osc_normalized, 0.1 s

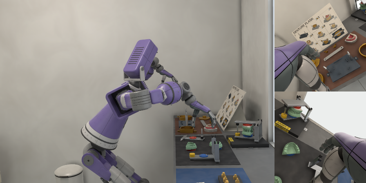R 500 -271 159, -1 0 -100, 99 -12 -1, 85, tips 15 -3 124, 21 97 126, 4 97 125, -13 97 121. L 319 419 292, 0 0 -100, -100 0 0, 96, tips 15 12 123, 21 -106 124, 4 -106 125, -13 -107 122. Base. Camera 344 -1876 558, -11 99 -12, 99 11 -6

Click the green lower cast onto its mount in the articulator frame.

[0.065, 0.071, -0.027, -0.002, -0.004, -0.191, -0.77, 0.000, 0.000, 0.000, 0.000, 0.000, 0.000, 0.000, 0.000, 0.000, 0.000, 0.000, 0.000, 0.000, 0.000, 0.000, 0.000, 0.000, 0.000, -1.00, 0.000, 0.000, 0.000, 0.000, 0.000, 0.000, 0.000, 0.000, 0.000, 0.000, 0.000, 0.000, 0.000, 0.000, 0.000]
